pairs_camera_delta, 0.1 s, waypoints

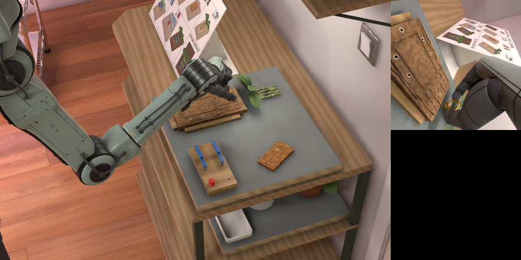R 96 -111 1880, 60 42 68, -32 -66 68, 11, tips 19 35 149, 21 77 150, 8 52 81, -14 49 72. Base. Camera 1372, -4 -70 -71

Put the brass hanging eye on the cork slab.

position x=+2 y=-17 z=+34 rotation rx=+0.8 ry=+0.0 rz=-0.2 grip=-11 thumb thumb_x=+1 thumb_y=+7 thumb_z=-2 index index_x=+1 index_y=-5 index_z=-1 middle middle_x=+0 middle_y=+0 middle_z=+1 ring ring_x=+0 ring_y=+0 ring_z=+0 | base forward=+1 left=+0 turn_left=+0.0
